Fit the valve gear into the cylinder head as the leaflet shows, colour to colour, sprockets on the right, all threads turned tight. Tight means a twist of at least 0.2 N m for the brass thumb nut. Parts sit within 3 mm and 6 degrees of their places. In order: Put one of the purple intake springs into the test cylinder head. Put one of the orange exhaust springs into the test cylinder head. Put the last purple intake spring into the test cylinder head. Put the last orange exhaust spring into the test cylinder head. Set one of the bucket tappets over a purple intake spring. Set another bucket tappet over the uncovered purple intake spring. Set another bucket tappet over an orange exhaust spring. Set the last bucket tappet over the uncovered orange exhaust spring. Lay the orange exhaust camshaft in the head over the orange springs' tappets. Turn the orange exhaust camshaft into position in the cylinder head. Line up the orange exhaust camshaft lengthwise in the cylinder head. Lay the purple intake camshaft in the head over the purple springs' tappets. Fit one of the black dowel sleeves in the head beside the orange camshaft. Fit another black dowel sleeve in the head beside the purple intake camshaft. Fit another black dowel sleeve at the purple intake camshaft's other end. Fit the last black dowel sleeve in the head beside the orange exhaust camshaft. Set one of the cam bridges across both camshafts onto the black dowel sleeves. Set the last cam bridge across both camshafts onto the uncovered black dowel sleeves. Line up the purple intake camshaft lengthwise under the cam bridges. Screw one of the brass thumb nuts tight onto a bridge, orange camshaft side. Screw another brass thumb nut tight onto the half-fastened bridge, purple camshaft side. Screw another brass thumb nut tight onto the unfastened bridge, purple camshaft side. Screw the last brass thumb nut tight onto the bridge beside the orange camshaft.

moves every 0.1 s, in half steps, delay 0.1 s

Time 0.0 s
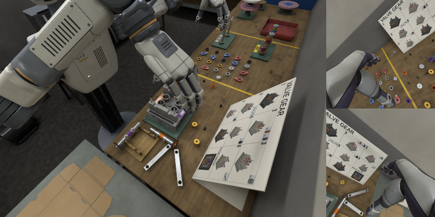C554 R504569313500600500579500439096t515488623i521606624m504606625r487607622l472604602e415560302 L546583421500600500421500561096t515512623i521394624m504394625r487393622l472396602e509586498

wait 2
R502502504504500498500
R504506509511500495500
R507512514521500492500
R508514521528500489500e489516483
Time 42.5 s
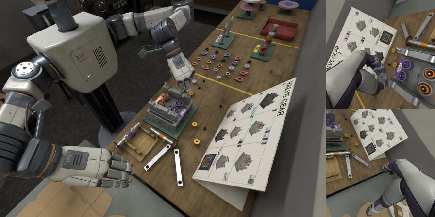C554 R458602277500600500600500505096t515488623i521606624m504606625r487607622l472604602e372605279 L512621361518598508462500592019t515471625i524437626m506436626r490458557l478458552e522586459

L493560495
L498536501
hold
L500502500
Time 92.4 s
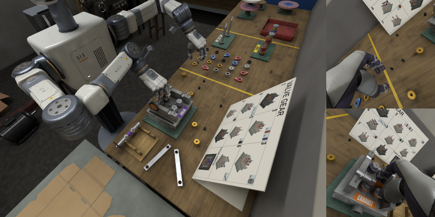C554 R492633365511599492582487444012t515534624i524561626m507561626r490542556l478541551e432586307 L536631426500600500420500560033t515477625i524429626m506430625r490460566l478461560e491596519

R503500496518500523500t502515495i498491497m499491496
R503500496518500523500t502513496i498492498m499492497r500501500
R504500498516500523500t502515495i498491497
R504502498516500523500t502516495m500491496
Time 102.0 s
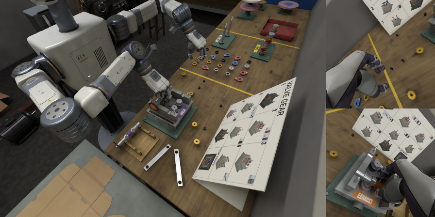C554 R492633365503600498582496444012t515533624i524560626m506561625r491541558l479540553e431587306 L536631426500600500420500560033t515477625i524429626m506430625r490460566l478461560e491596519

R498498501r499501499l500501499
hold
hold
Rt501506498i499495498m500497499r500501499
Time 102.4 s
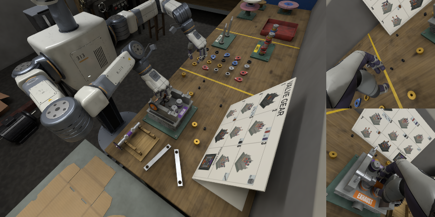C554 R492633365504600497582495443013t515533624i524560626m506562625r490542557l478541552e431587306 L536631426500600500420500560033t515477625i524429626m506430625r490460566l478461560e491596519

Rt500502500i500498500m500499500r501500500
Rt500499500i500501500m500501500
Rt500497500i500503500m500503500r500499500
Rt500495500i500505500m500505500
Rt500495500i500506499m500505499r499500503l501498502
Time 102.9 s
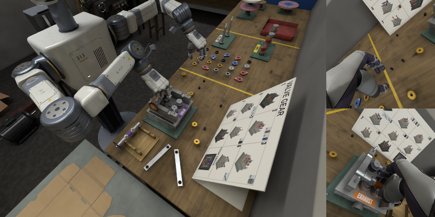C554 R492633365504600497582495444016t515532624i524563626m506563626r491541557l478541552e431586306 L536631426500600500420500560033t515477625i524429626m506430625r490460566l478461560e491596519

Ri500503499m500502500r500499504l500498506
Rr500501505
Rm500499500r500499505
Ri500499500r500500504l501500502
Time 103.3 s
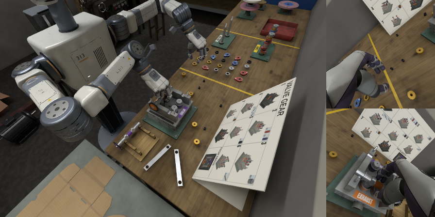C554 R492633365504600497582495444025t514527624i524567625m506567625r490541561l478539556e431586306 L536631426500600500420500560033t515477625i524429626m506430625r490460566l478461560e491596519

Rr500499503l501500502
Rr500500502
hold
hold
R496478487500496500500 L500478500
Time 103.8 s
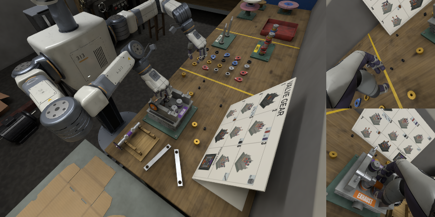C554 R492633365504600497582495444024t514527624i524566625m506567625r490540566l479539559e431586306 L536631426500600500420500560033t515477625i524429626m506430625r490460566l478461560e491596519

R490456469500492500500e469476473 L500454500
R480444441500484500500e439474448 L499430498
R471448418501478502500e412482429 L499416498
R467464400503474501500e394500425 L499408498
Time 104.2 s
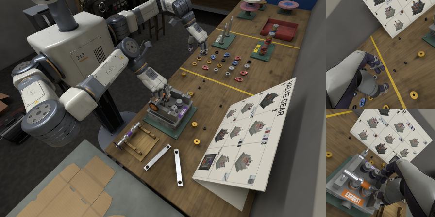C554 R490625357504600497587495450024t515527624i524566625m506567625r490540566l479539559e425583301 L536621427500600500420500560033t515477625i524429626m506430625r490460566l478461560e492595518

R466484394503474501500e384514427 L499412498
R464496391501474502500 L500426500
R463500393502474504500 L500448500
R463504393501474502500 L500472500
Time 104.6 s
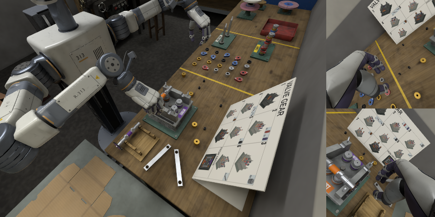C554 R482621335503600499594497467024t515527624i524566625m506567625r490540566l479539559e402585286 L536604426500600500420500560033t515477625i524429626m506430625r490460566l478461560e497593514

R464510391499474503500
R465516392499472503500
R466524394501472502500
R465532397501474502500e420522495
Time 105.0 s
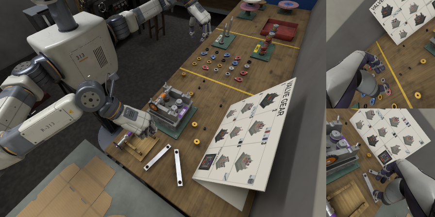C554 R475623313501600500599499486024t515527624i524566625m506567625r490540566l479539559e380591279 L536602426500600500420500560033t515477625i524429626m506430625r490460566l478461560e498592512

R467536400499474503500e430518498 L500500500
R472534416498478501500
R478526437498484501500
R488514466500490500500
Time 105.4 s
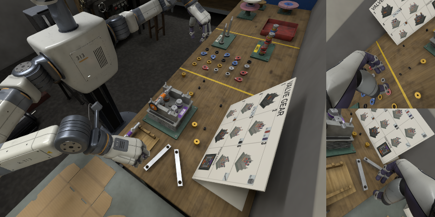C554 R469630294500600500600500502024t515527624i524566625m506567625r490540566l479539559e365596279 L536602426500600500420500560033t515477625i524429626m506430625r490460566l478461560e499592512

R497504488500496500500
hold
hold
hold
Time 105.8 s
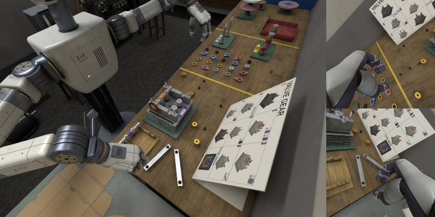C554 R468631291500600500600500505024t515527624i524566625m506567625r490540566l479539559e363597279 L536602426500600500420500560033t515477625i524429626m506430625r490460566l478461560e499592512

hold
L496496491498502501500
L483490470e514486482
L465478442497502504500e531474463
L446468417497502504500e543462443
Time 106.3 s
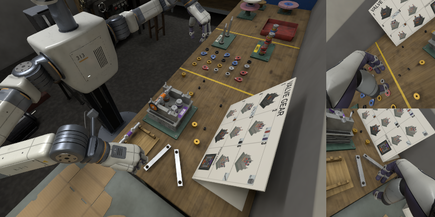C554 R468631291500600500600500505024t515527624i524566625m506567625r490540566l479539559e363597279 L535601424500600499421500561033t515477625i524429626m506430625r490460566l478461560e500591511

L432464406e548454430
L422462409e542442426
L423464424502500499500e531438427
L433470441504498498500e521442438
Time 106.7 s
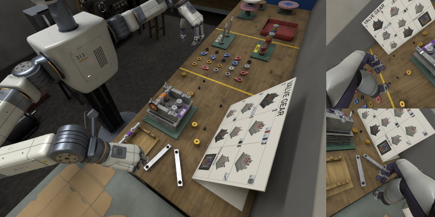C554 R468631291500600500600500505024t515527624i524566625m506567625r490540566l479539559e363597279 L522594406498600498421500562033t515477625i524429626m506430625r490460566l478461560e509582497

L451480459503498496500e512456452
L472490480e506476475
L490498494e501492493
hold
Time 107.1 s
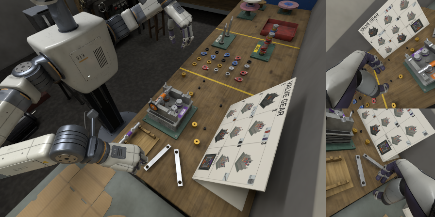C554 R468631291500600500600500505024t515527624i524566625m506567625r490540566l479539559e363597279 L511589397501600500421500561033t515477625i524429626m506430625r490460566l478461560e512572487

hold
hold
R493500521498510501500t500499500i500502500m500501500 L529500504500508500500
R483500546494522501500 L558500510500516500500
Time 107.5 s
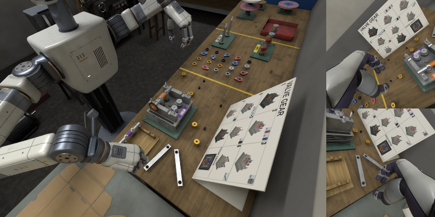C554 R468631291500600500600500505024t515527624i524566625m506567625r490540566l479539559e363597279 L511589397500600500421500561033t515477625i524429626m506430625r490460566l478461560e512572487

R475500568489532501500 L587502518500524500500
R472500578489536501500 L601506520498530501500
R470502584490538503500 L595534516498534501500
R471506581490540503500 L579564512500536500500
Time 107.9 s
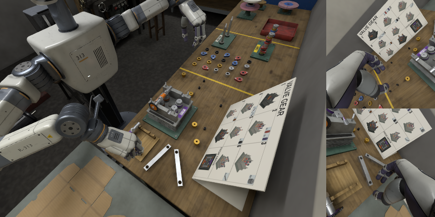C554 R464631301499600495599500488026t514526624i524568625m506567625r490540566l479539559e363595279 L524589399500600500429500570033t515477625i524429626m506430625r490460566l478461560e511578492

R473516578488540503500e569482500 L563586510499534498500
R475530572489540505500 L551592509499532498500
R474544570490540507500 L539582508499528498500
R477552562492538506500 L529564506500520500500
